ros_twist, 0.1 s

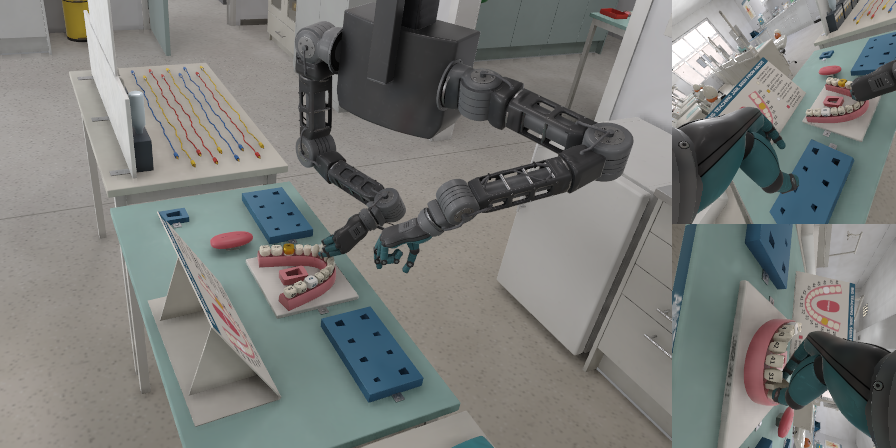R 274 -7 70, 15 -75 -65, 98 21 -1, 6, tips 16 31 124, 15 60 125, 6 44 67, -10 41 59. L 414 272 243, 1 -1 -100, -50 86 -1, 28, tips 15 -17 125, 15 -77 125, 7 -44 74, -10 -40 66. Base. Camera 1443 750 1082, -71 -44 -55, -58 81 9

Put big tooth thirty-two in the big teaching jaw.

right_twist: {linear: {x: -0.001, y: 0.000, z: -0.022}, angular: {x: 0.00, y: 0.00, z: 0.00}}
right_gripper: {position: 0.000}
right_thumb: {thumb_x: 0.000, thumb_y: 0.000, thumb_z: 0.000}
right_index: {index_x: 0.000, index_y: 0.000, index_z: 0.000}
right_middle: {middle_x: 0.000, middle_y: 0.000, middle_z: 0.000}
right_ring: {ring_x: 0.000, ring_y: 0.000, ring_z: 0.000}
left_twist: {linear: {x: 0.000, y: 0.000, z: 0.000}, angular: {x: 0.00, y: 0.00, z: 0.00}}
left_gripper: {position: 0.028}
left_thumb: {thumb_x: 0.000, thumb_y: 0.000, thumb_z: 0.000}
left_index: {index_x: 0.000, index_y: 0.000, index_z: 0.000}
left_middle: {middle_x: 0.000, middle_y: 0.000, middle_z: 0.000}
left_ring: {ring_x: 0.000, ring_y: 0.000, ring_z: 0.000}
cmd_vel: {linear: {x: 0.000, y: 0.000}, angular: {z: 0.00}}
